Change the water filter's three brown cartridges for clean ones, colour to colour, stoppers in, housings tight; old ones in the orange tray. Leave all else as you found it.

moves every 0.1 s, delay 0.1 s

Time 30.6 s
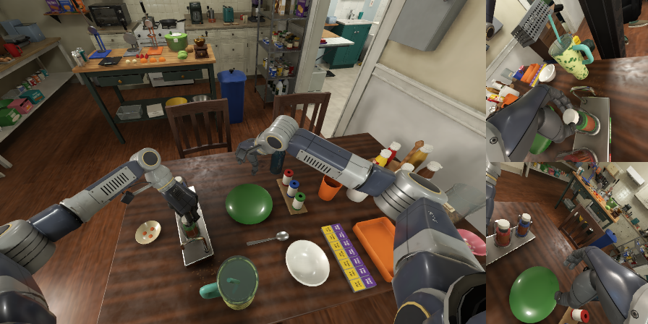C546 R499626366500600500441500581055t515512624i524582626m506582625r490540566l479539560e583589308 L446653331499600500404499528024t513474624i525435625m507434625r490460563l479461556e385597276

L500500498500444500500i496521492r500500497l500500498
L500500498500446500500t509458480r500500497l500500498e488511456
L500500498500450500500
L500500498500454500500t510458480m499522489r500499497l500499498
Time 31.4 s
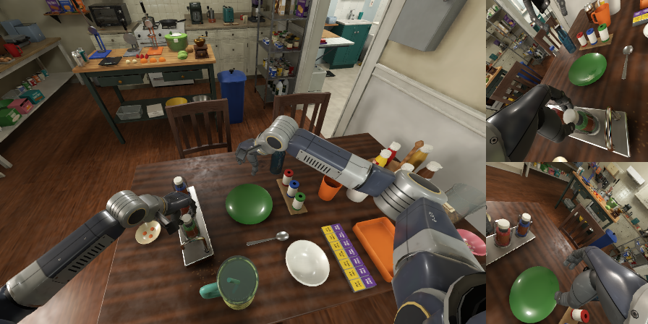C546 R499626366500600500441500581055t515512624i524582626m506582625r490540566l479539560e583589308 L446653331500600500465500406024t512473624i526436625m509433625r490459557l479460552e385613248

L502500498500446501500
L501499499500444501500t512458480r500499499l500499499
L501499499500445501500e549527528
L501499498500445501500e543515537
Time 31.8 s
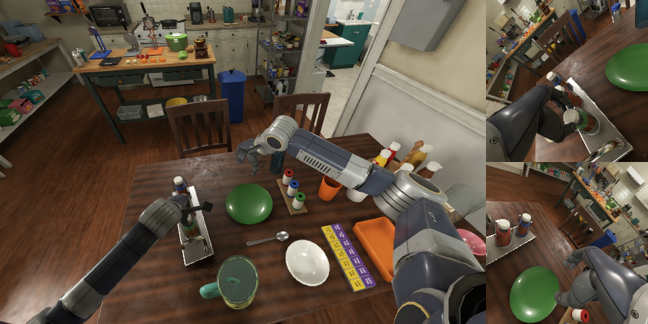C546 R499626367500600500441500581055t515512624i524582626m506582625r490540566l479539560e582589309 L446653332501600500545500411024t515474624i525435625m507435625r490458556l478458551e406629254

L502500498500446501500
L503499499500460501500
L503499499500482501500
hold
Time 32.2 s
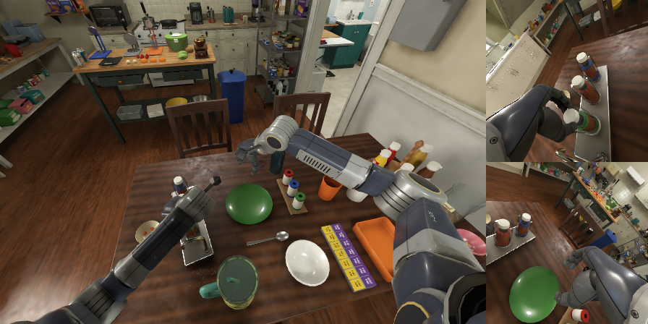C546 R498626367500600500441500581055t515512624i524582626m506582625r490540566l479539560e582589308 L446653331500600500586500450024t516474624i525435625m507435625r490458556l478458551e417630266

hold
L501499499500500500500
hold
hold
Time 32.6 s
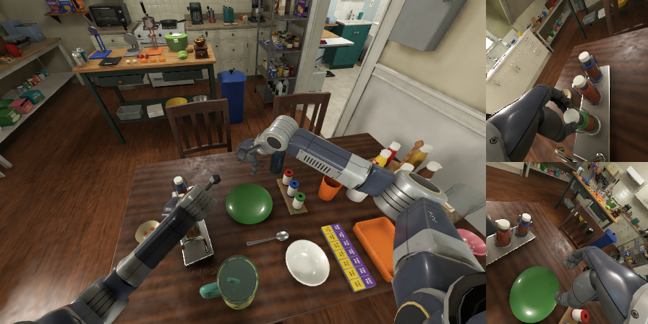C546 R499626367500600500441500581055t515512624i524582626m506582625r490540566l479539560e582589308 L445653331501600501587500451024t517474624i525435625m507435625r490458556l478458551e417631266

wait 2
L502499500500502501500t504475492i497513496m499512495
L502499500499503501500t500498500i500501500m500501500
Lt500501500i500499500m500499500
L502500499500506500500t500502500i500498500m500497500
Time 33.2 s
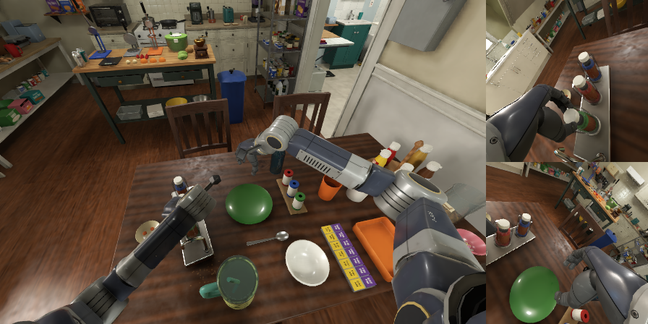C546 R499626367500600500441500581055t515512624i524582626m506582625r490540566l479539560e582589309 L446653331501600500586500449026t517475625i525434626m507434626r490458556l478458551e417630266

L502500499500524500500t500503500i500497500m500496500
L501500499499543501500t500506500i500494500m500493500r500501502l500501501e476500469
L500499498500551501500t499508500i499491500m500490500r500500504l500502504e466494465
L500499498500554500500t499505500i499494500m500493500r500501503l501503504
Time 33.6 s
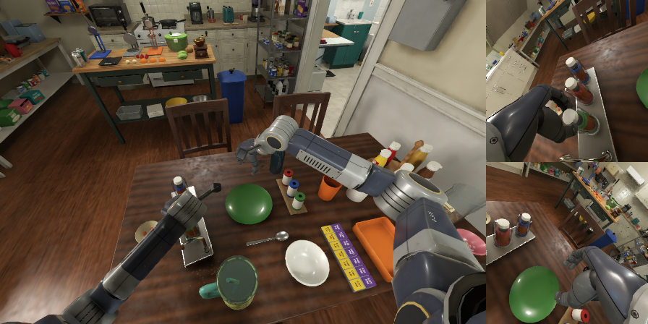C546 R498626367500600500441500581055t515512624i524582626m506582625r490540566l479539560e582589308 L446653331500600500556500417037t516480625i525429626m507428626r490458557l478459551e407630254

L500500498500555500500t499502500m500497500r500501506l501501505e454475476
L500500499500556500500m499501500
L499500499500554500500r500501504l500500503
L499500499500550499500r500500502
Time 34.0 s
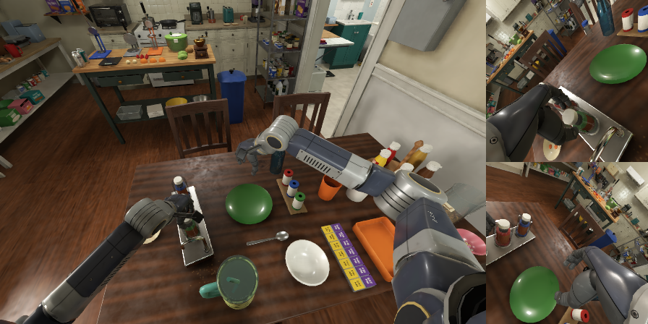C546 R499626367500600500441500581055t515512624i524582626m506582625r490540566l479539560e582589309 L446653331499600499475499403045t515483624i524424626m506423626r490460564l479460557e388616248

L499500499500548499500r500500502l500500502
L500499500500546500500e484469524
L500498501500546500500
L500498500500549499500
